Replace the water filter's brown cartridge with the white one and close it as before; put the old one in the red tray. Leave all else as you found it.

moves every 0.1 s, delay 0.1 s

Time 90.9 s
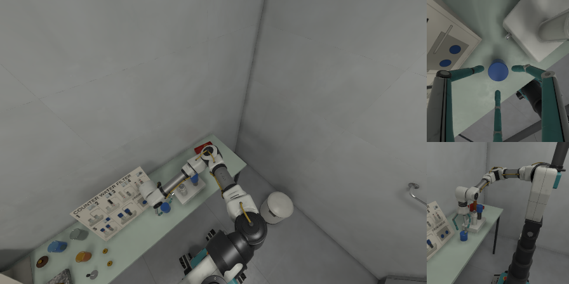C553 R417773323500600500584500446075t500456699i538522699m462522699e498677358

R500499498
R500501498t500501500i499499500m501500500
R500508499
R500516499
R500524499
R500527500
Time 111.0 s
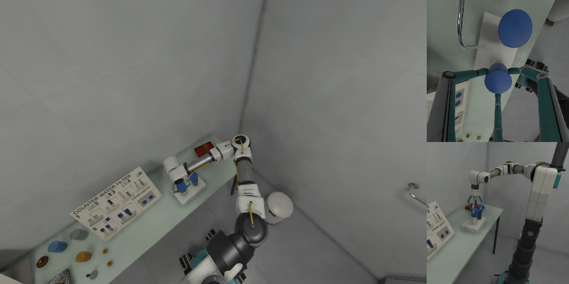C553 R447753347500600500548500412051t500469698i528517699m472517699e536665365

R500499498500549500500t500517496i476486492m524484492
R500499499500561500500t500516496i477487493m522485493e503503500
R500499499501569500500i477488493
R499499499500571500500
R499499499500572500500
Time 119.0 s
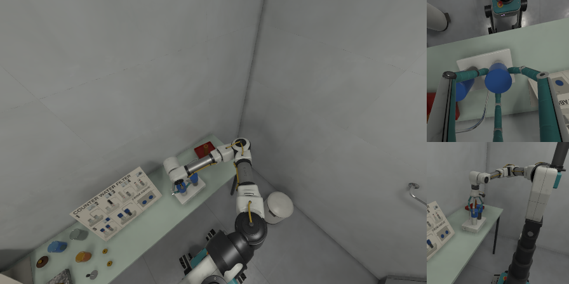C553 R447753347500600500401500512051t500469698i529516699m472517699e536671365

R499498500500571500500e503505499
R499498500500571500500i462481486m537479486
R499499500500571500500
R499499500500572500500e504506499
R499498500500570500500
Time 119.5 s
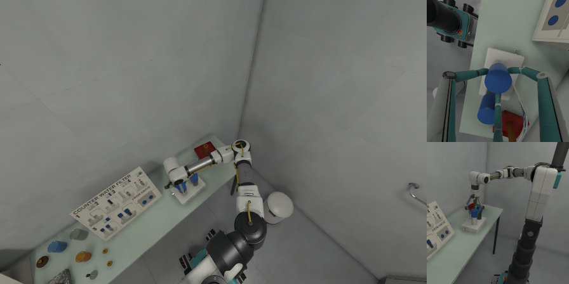C553 R447754347500600499465501594051t500469698i529515699m472518699e536674364

R499498500500562500500t500527492i461484486m535477486
R499498500500550500500i459486486m533476487
R498498501501532500500i456494486m526469487
R500498501501516500500t500524493i457501487m521463488
Rt500521495i460508490m515460490
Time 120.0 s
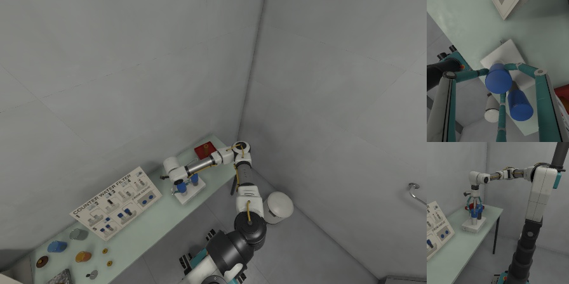C553 R447753347500600499539501592051t500470698i532504698m480528698e537677364

Rt501519496i463511492m511459491
R501498501500503500500t501518496i465511493m510460492
Rt501518496i466512493m509462492
Rt501517496i468512494m509463493
Rt501512497i477503495m511476495
Rt500504499i492502499m503492499
Rt500499500i500501500m499500500
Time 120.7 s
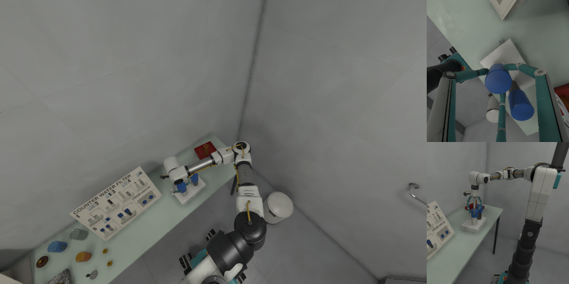C553 R447753347500600499540501592052t500469698i532504698m480528698e538677364

Ri501502500m498500500
Rt500499500i501503500m497500500
Rt500499500i501503500m497501500
Rt500496500i504506500m494501500
Rt500489500i506512501m488498501
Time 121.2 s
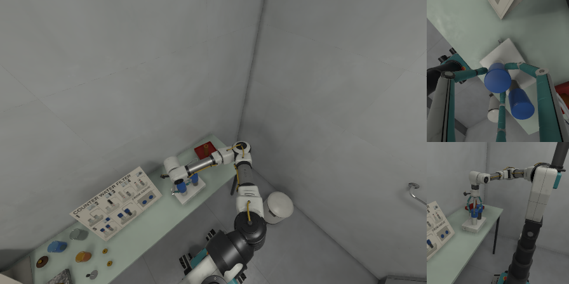C553 R447753348500600499542501591059t500465699i535506698m476529698e538677364

Rt500489500i504512501m488496501
Rt500495501i501509501m492495501
R500497498i499505500m496497500
R500488498500497500500m498498500
R500475498500495500500t500501500
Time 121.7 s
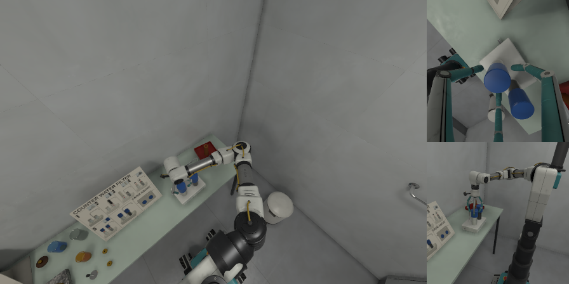C553 R447753348500600499543501590076t500455700i539521699m463523699e537677364

R501460499500491500500i500501500e501479503
R504449499501488500500e506471504
R515446499501486500500e515471502
R528449500500485499500
R542459500499484499500
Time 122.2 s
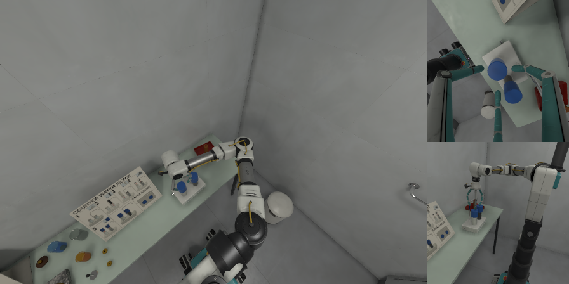C553 R449736348499600500530500596075t500456700i538522699m462523699e540667365

R550469501499485499500
R554477502500486499500
R552481501500488499500
R542486500500490499500
R529489500500493499500
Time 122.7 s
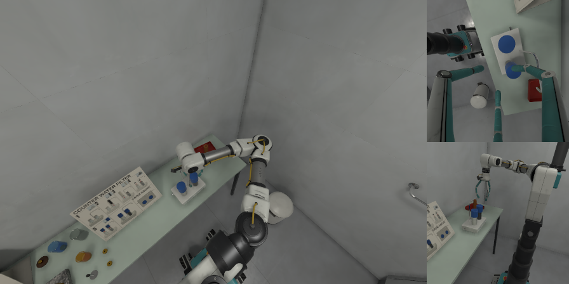C553 R470723349500600500507500600075t500456700i538522699m462523699e560661361

R515494500500496499500
hold
R501498498
hold
R500499498500500500500
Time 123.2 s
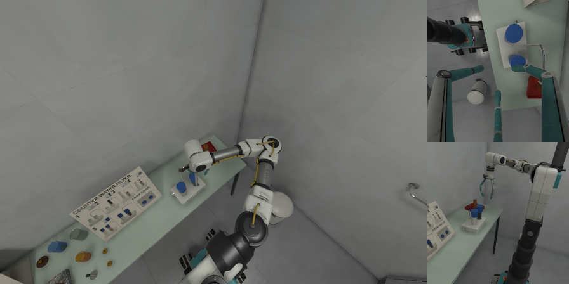C553 R478720349500600500501500600075t500456700i538522699m462523699e567659359

hold
hold
hold
hold
hold
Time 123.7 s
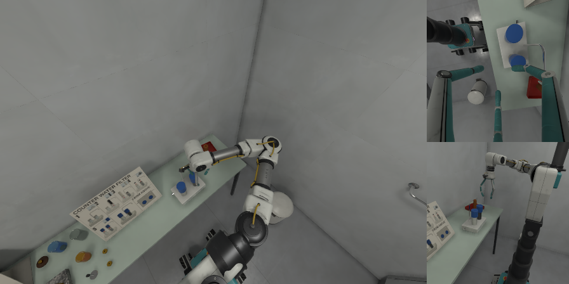C553 R478720349500600500500500600075t500456700i538522699m462523699e567659359

hold
hold
hold
hold
hold
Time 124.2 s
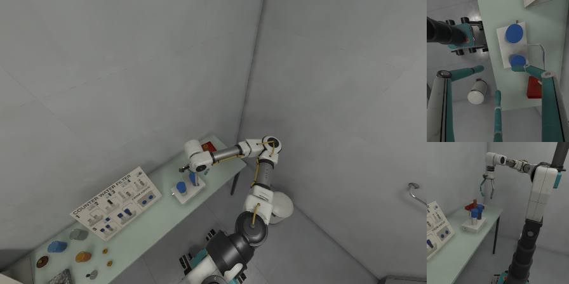C553 R478720349500600500500500600075t500456700i538522699m462523699e568659359

done
